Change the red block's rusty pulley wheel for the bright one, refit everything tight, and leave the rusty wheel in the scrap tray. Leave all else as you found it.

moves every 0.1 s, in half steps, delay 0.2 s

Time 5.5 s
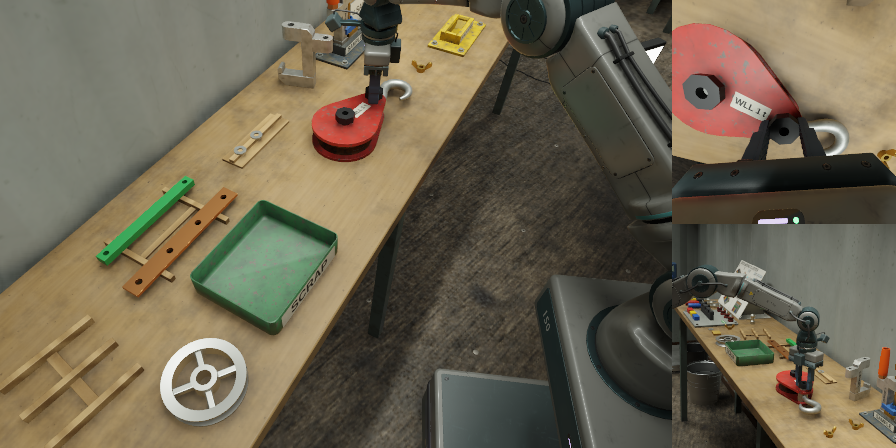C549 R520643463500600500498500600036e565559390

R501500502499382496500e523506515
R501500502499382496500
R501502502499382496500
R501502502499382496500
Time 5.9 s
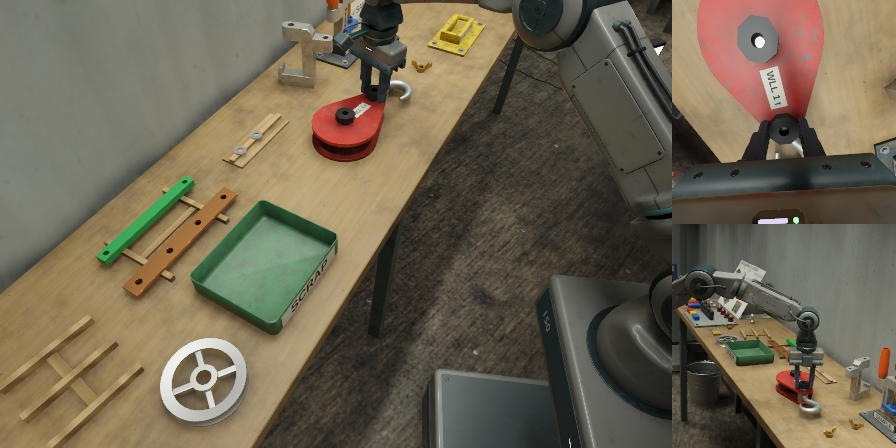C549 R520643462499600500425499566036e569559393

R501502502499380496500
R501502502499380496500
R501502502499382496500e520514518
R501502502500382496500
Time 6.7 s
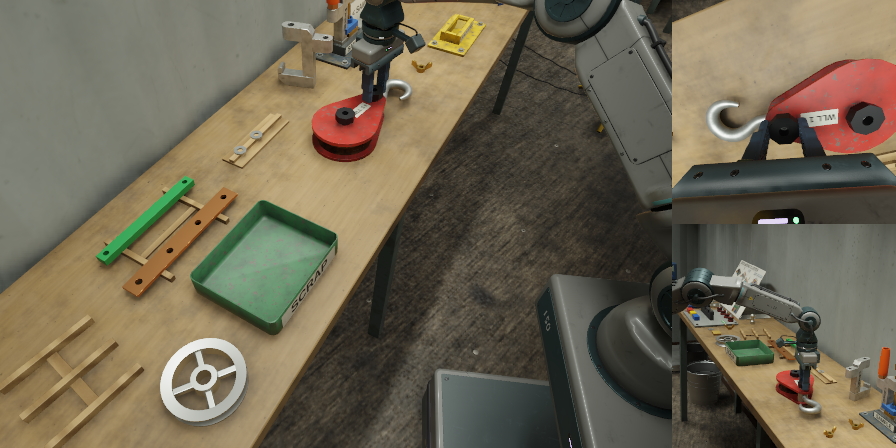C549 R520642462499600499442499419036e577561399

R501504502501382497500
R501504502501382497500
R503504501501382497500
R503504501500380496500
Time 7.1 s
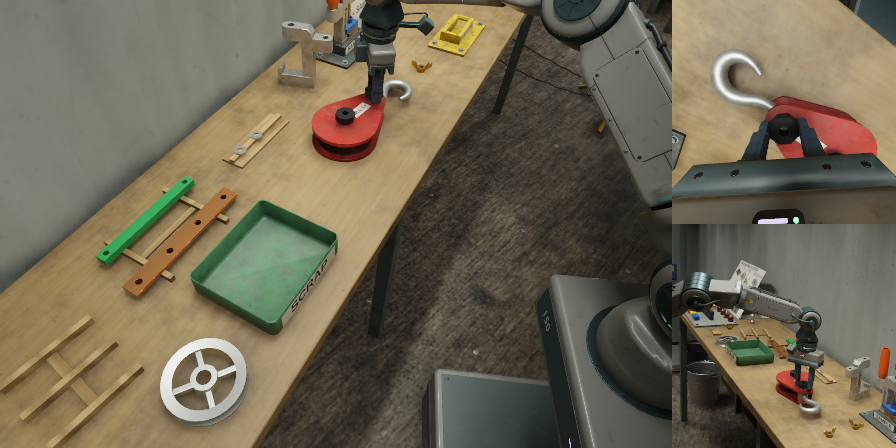C549 R520642462499600499521500402036e581564401

R503504501500380496500
R503504501499382496500e514522514
R502506499499382496500
R502506499499382496500
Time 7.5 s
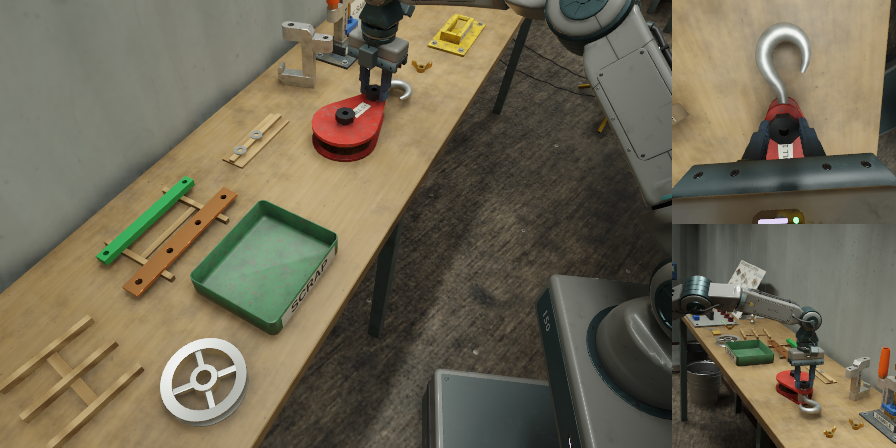C549 R520642463499600500587501450036e583566403

R502506499499384496500
R504506499499396496500
R504506500499414496500
R504506500500448496500
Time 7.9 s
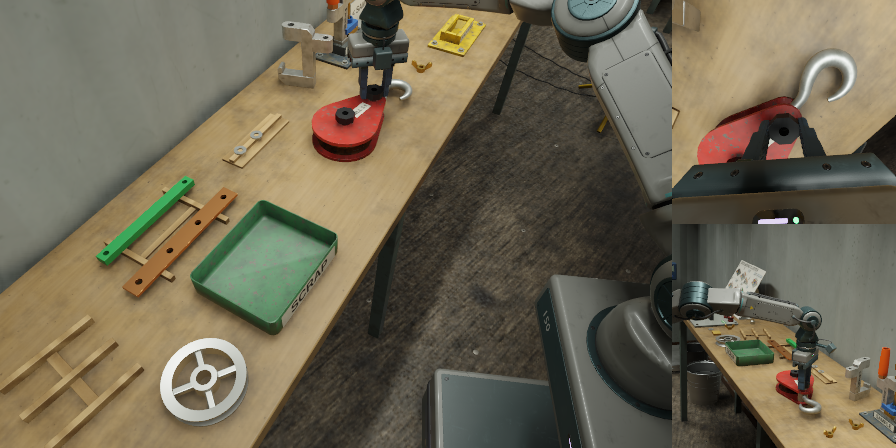C549 R520642463499600500595501530036e586569406

hold
hold
R504506500500500496500
hold
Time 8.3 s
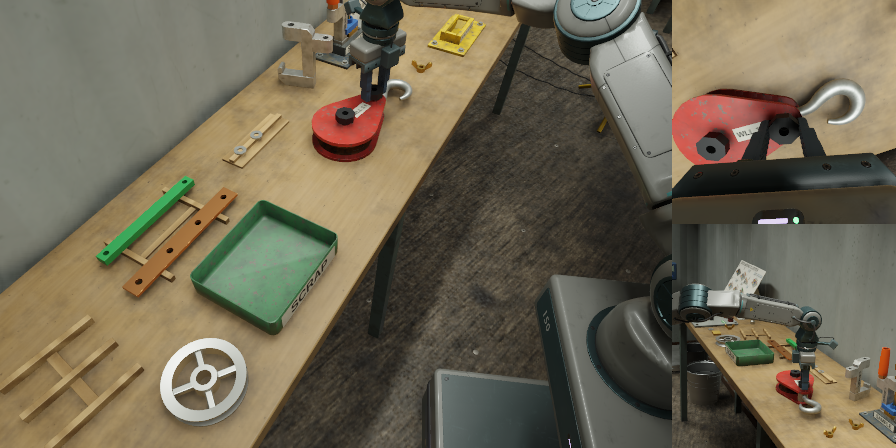C549 R520642463498600500575501566036e587570406

hold
R504506500500502496514
hold
hold
hold
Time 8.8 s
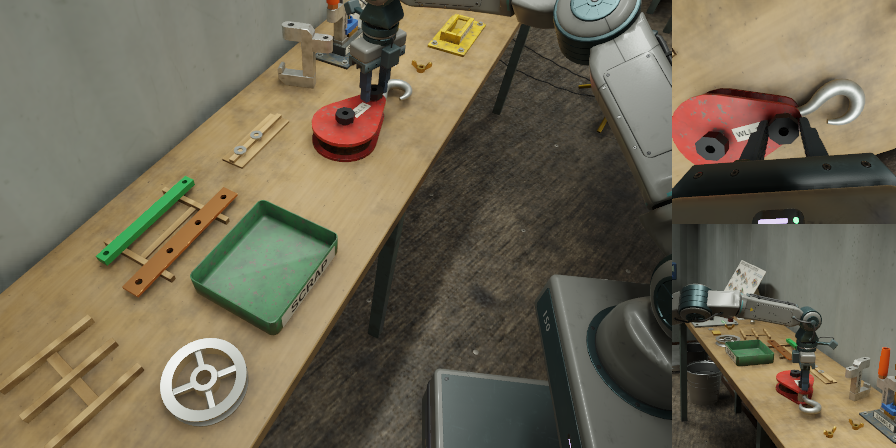C549 R520642463499600500575501566051e587570406

R499500498499508498500
R500500500500546500500e497500499
R500500500503588501500
R502498499503614501500
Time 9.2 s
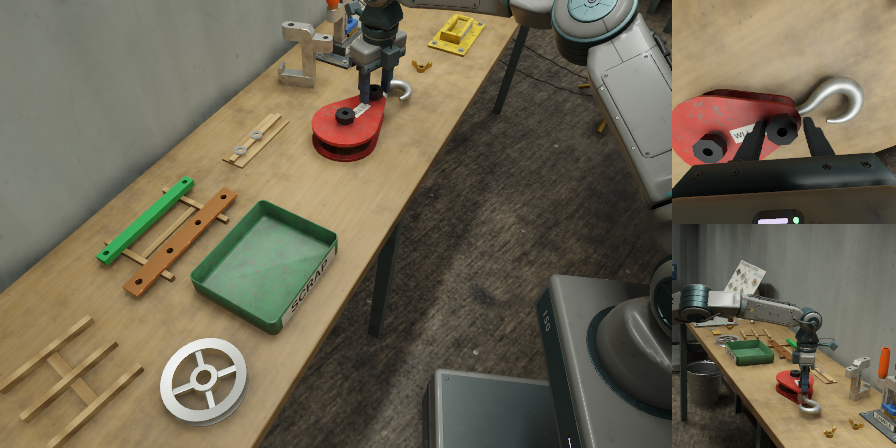C549 R520642463500600500579500562050e587571406

R499498498500618500500
R498500501501618502500
R498500501503618501500e489490494
R502498499503618501500
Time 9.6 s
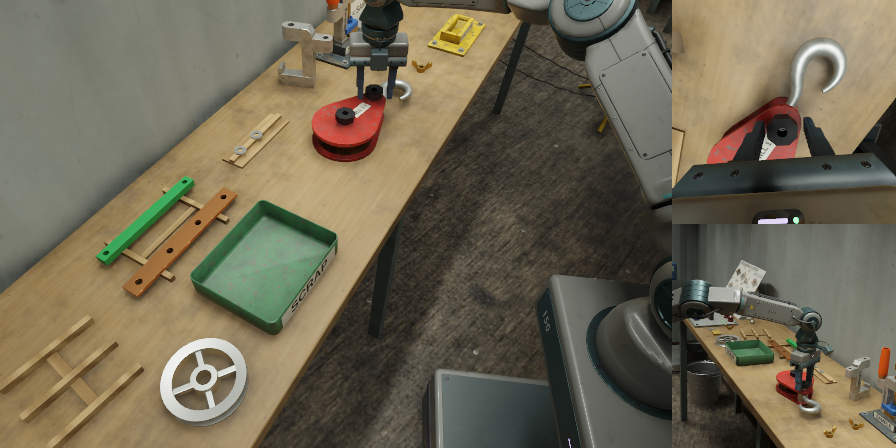C549 R520642463500600499599500489050e585568405

R500498500501618502500
R500498500501618502500
R499500498500618500500
R500498500500618500500
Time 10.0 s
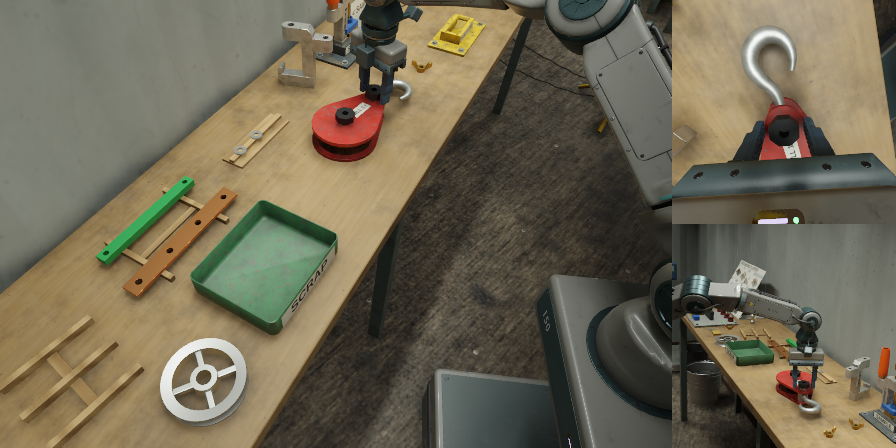C549 R520642463500600500559500419050e583566403

R498498501501618502500
R500500500501618502500e488490490
R502500499501618502500
R500498500503618501500
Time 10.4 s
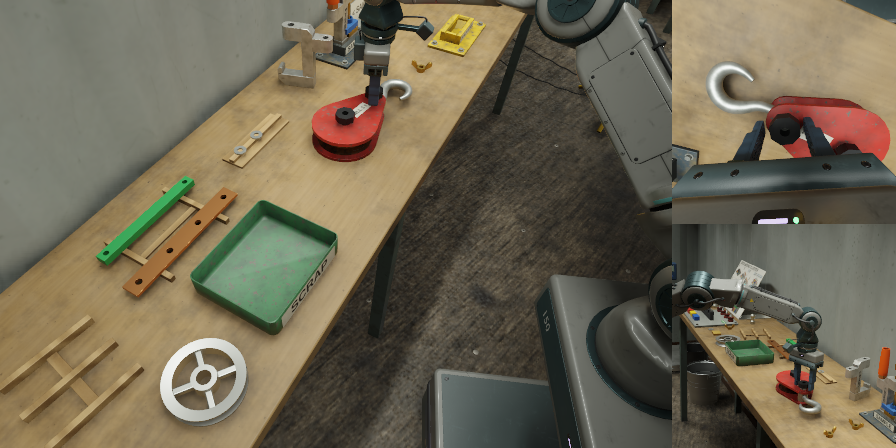C549 R520642463500600500479500402050e579563400

R497498499502618499500
R499500498500618500500
R500500500501618502500e486494490
R500498500501618502500
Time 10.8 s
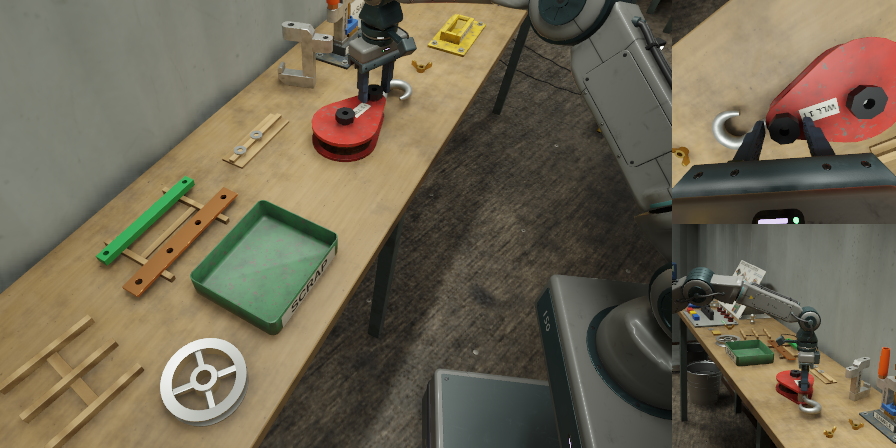C549 R520642463500600500414500450050e575561397

R500498500501618502500
R497500499501618502500
R500500500503618501500
R500500500501618502500
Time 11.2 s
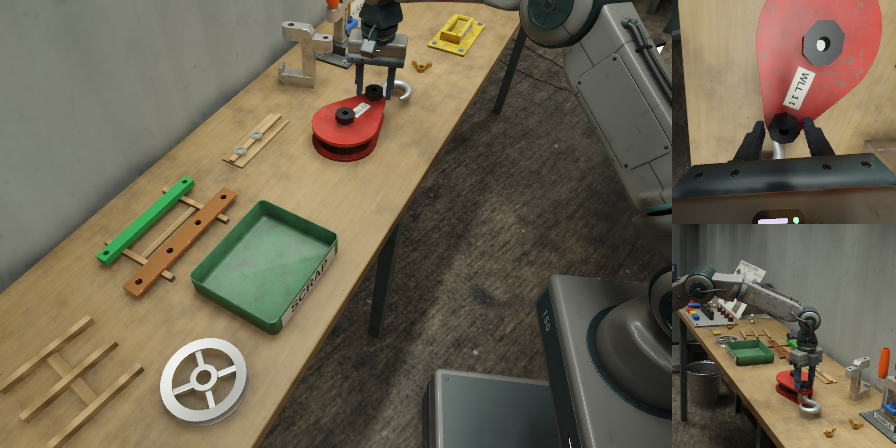C549 R520642463500600500405500530050e571560395

R499500498501618502500
R500498500501618502500e483498489
R499498498500612500500
R500500500500580500500
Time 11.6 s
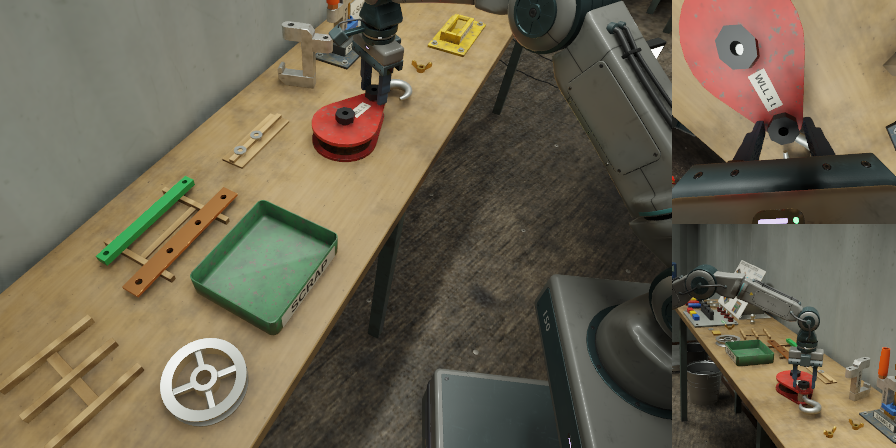C549 R520643463500600500458500591050e567559392

R500500500500544500500
R500500500502518499500
hold
hold
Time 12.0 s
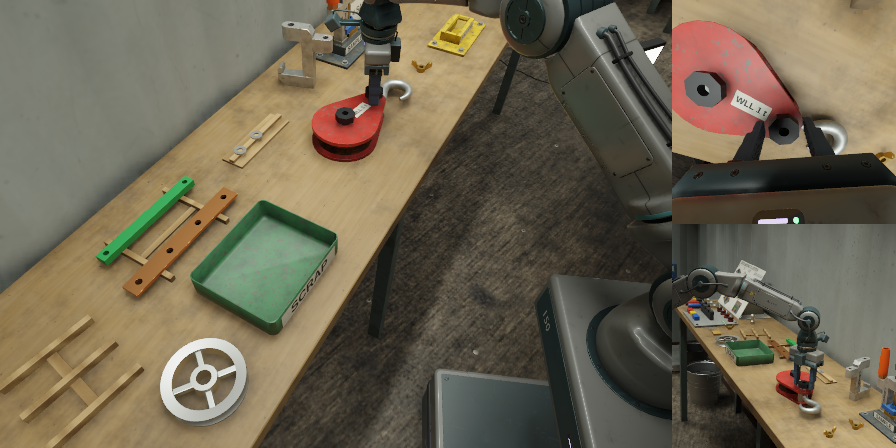C549 R520642463500600500507500600050e564559390

R500498500500498500460
R500498500500498500460
R500500500500500500463
hold
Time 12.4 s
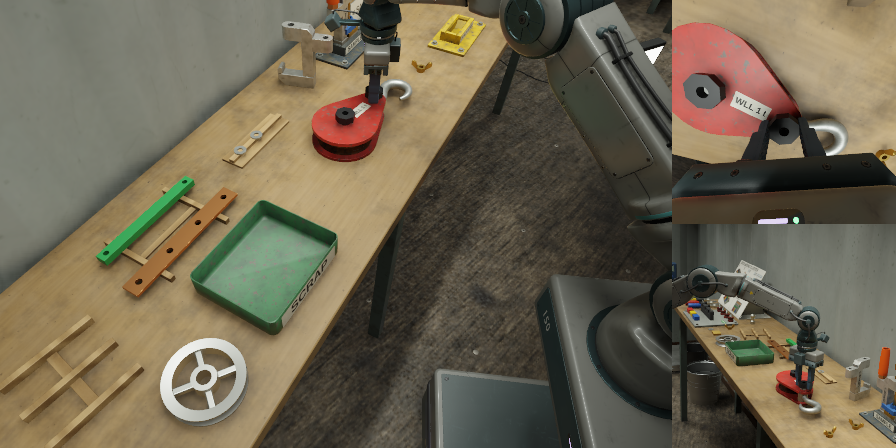C549 R520642463501600500507500600036e564559390

R500500500500492500500
R500500500500454500500
R500500500498410501500
R500500500497386499500e525502516
R501500502499382498500
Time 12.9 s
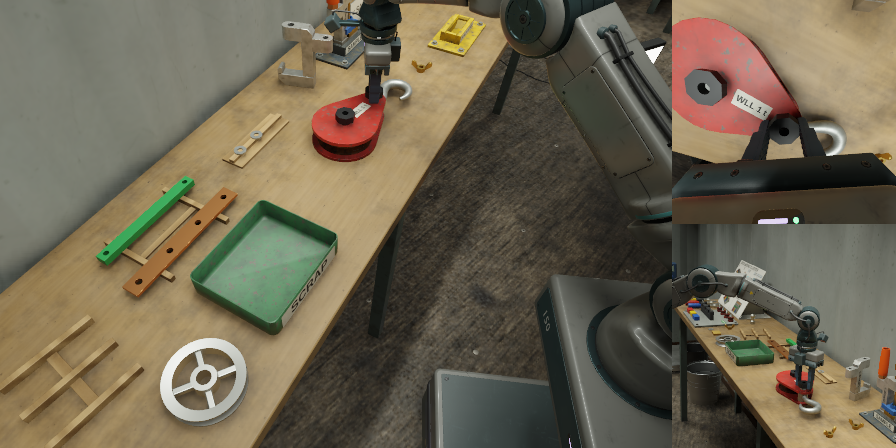C549 R520642463500600500495500600036e564559390

R501500502497382499500
R501500502499382496500
R501500502499382496500
R501500502499382496500
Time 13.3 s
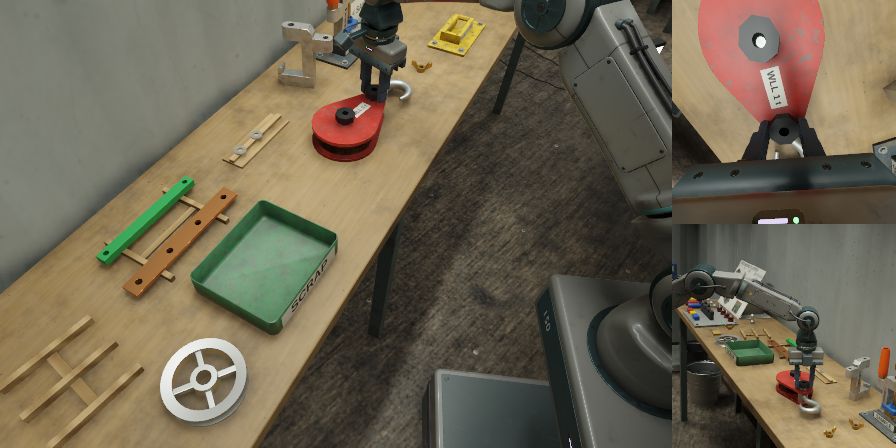C549 R520642462499600501424499565036e569558393

R501502502499382496500e522514517
R501502502499382496500
R501502502499382496500
R501502502499382496500
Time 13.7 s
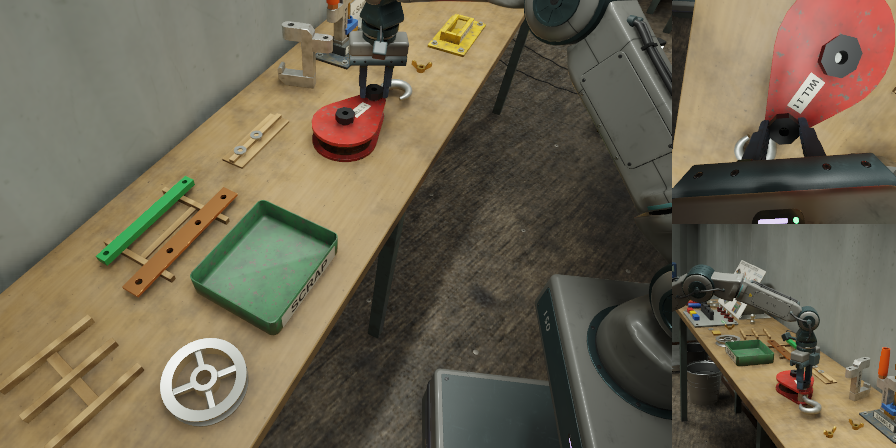C549 R520642462499600500401499488036e573559396

R501502502500382496500
R501502502500382496500
R501502502500382496500e516516515
R501502502500380496500
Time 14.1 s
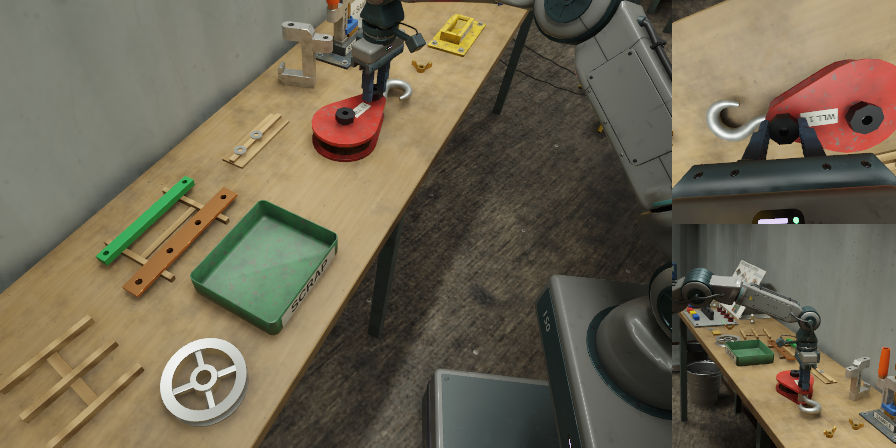C549 R520642462499600500442499419036e577561398

R501504502501380497500
R503504501499382498500
R503504501499382498500
R503504501499382498500
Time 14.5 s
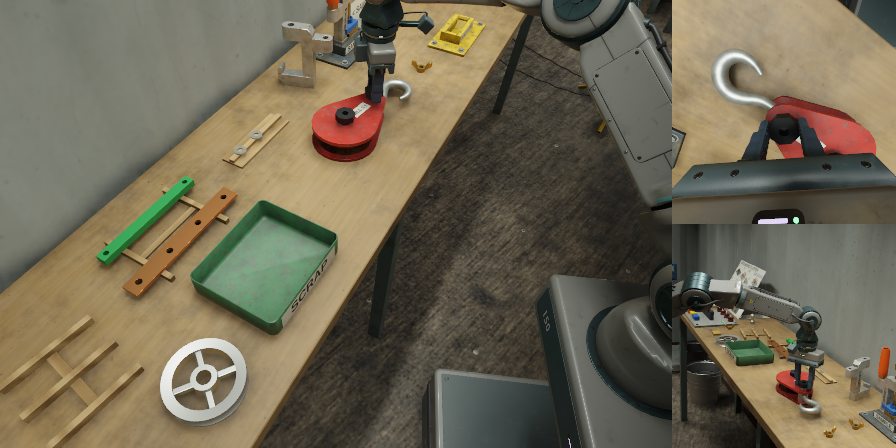C549 R520642463499600500522500402036e581564401

R502504499500382496500e514518514
R502504499500382496500
R502504499499382496500
R502504499499382496500
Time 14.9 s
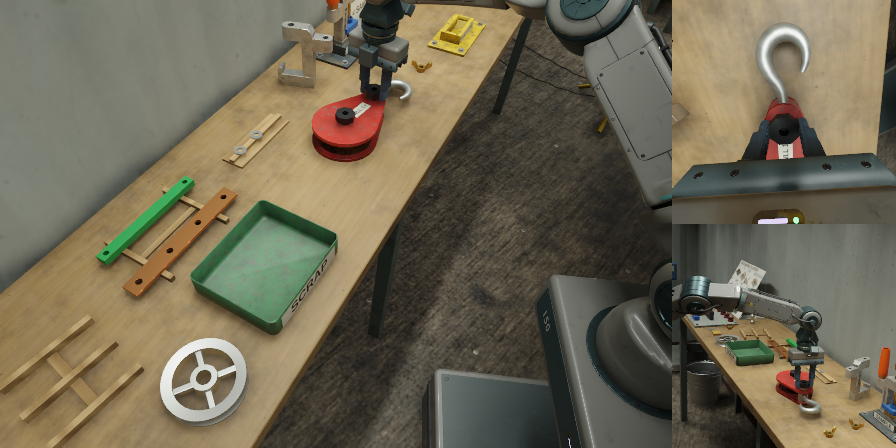C549 R520641463499600500587501450036e584566404

R504506499499382496500
R504506499499388496500
R504506500499420496500
R504506500500456496500
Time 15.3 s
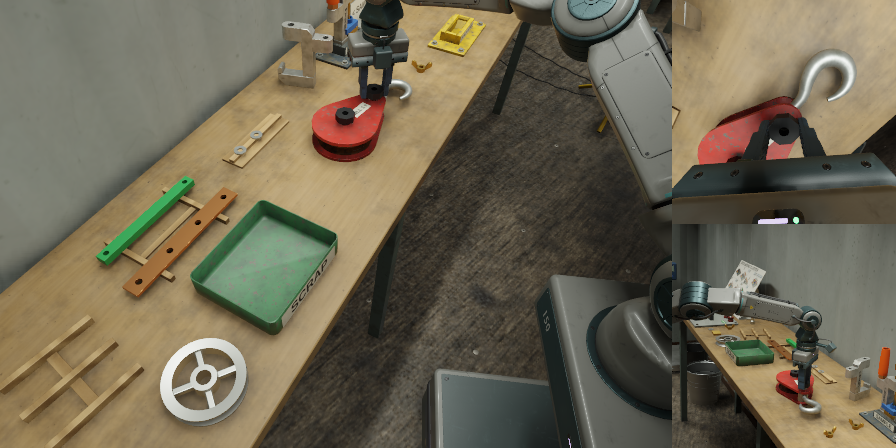C549 R520641463499600500595501531036e586569405

R504506500500484496500
hold
R504506500500500496500
hold
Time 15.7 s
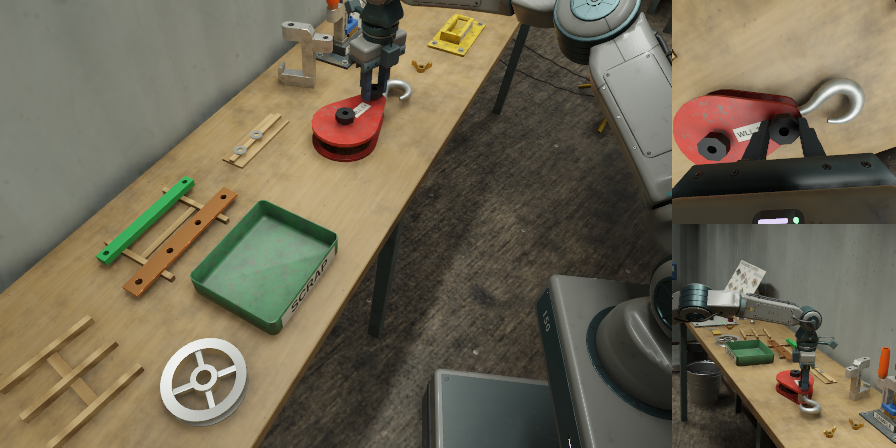C549 R520641463498600500576501565036e587570406

hold
R504506500500502496514
hold
hold
R499500498
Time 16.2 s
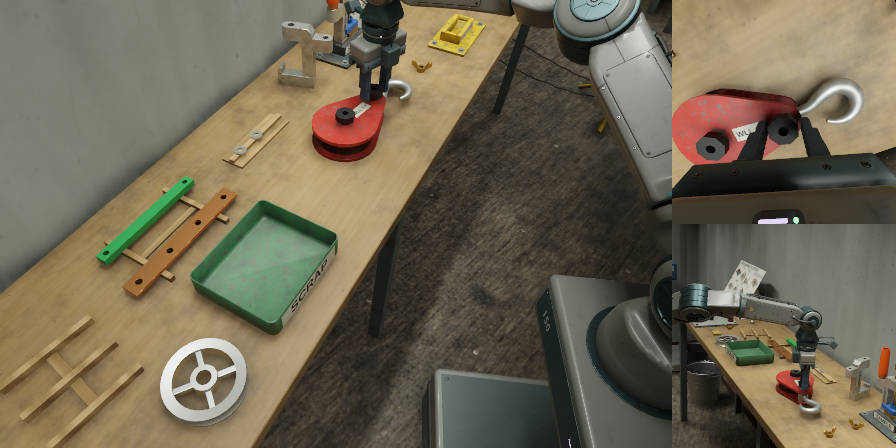C549 R520642463499600500576501565051e587570406

R499500498500508500500e501504504
R500500500500546500500
R500500500500588500500
R499498498503612501500
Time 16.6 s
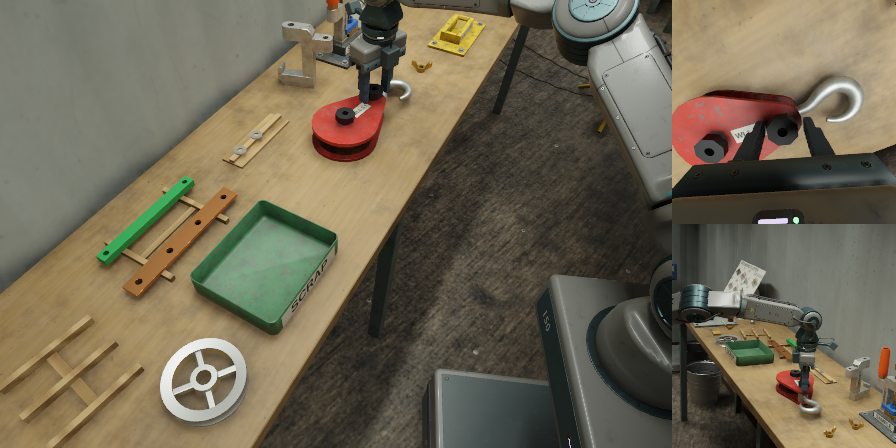C549 R520642463500600500579500561050e587571406

R500498500503618501500
R502498499503620501500e491488493
R498498501500618500500
R500500500501618502500
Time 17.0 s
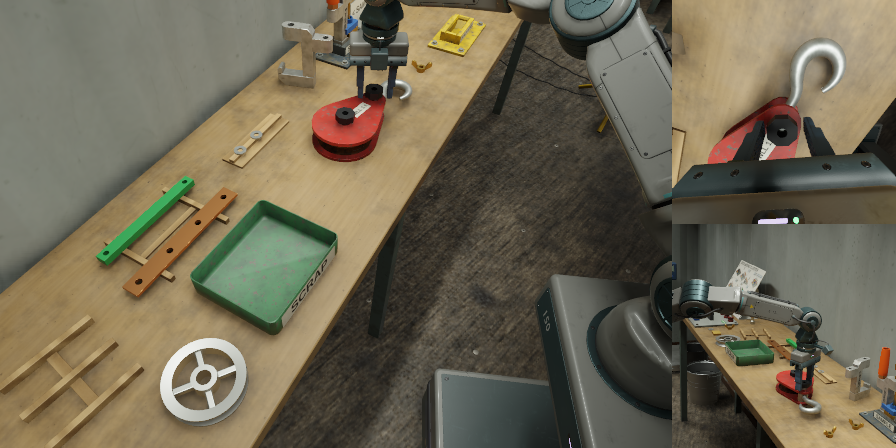C549 R521642463500600500599500488050e585568405

R500498500501618502500
R499498498501618502500
R500500500500618500500
R500500500502618499500
